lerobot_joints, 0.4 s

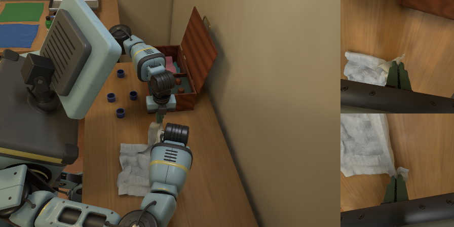R joints 137 32 -98 102 -80 91 -21, 506 -142 113, -1 -6 -100, 100 0 -1, 2. L joints 134 30 -94 101 100 -90 -19, 503 113 113, -2 0 -100, 100 0 -2, 2. Torso joints 311. Base. Camera 356 -593 959, 17 65 -74, 98 -18 7
{"right_j1.pos": 136.8, "right_j2.pos": 32.3, "right_j3.pos": -97.8, "right_j4.pos": 102.3, "right_j5.pos": -79.8, "right_j6.pos": 90.8, "right_j7.pos": -21.0, "right_grip.pos": 2, "left_j1.pos": 134.2, "left_j2.pos": 30.2, "left_j3.pos": -94.2, "left_j4.pos": 101.4, "left_j5.pos": 100.3, "left_j6.pos": -89.7, "left_j7.pos": -19.4, "left_grip.pos": 2, "t1.pos": 310.9, "forward.pos": 0.0, "left.pos": 0.0, "turn_left.pos": 0.0}

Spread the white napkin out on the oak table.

{"right_j1.pos": 133.3, "right_j2.pos": 29.9, "right_j3.pos": -99.7, "right_j4.pos": 96.1, "right_j5.pos": -85.4, "right_j6.pos": 87.5, "right_j7.pos": -24.7, "right_grip.pos": 3, "left_j1.pos": 130.3, "left_j2.pos": 28.2, "left_j3.pos": -95.6, "left_j4.pos": 94.8, "left_j5.pos": 95.3, "left_j6.pos": -86.6, "left_j7.pos": -24.1, "left_grip.pos": 3, "t1.pos": 310.9, "forward.pos": -0.1, "left.pos": 0.2, "turn_left.pos": 0.0}
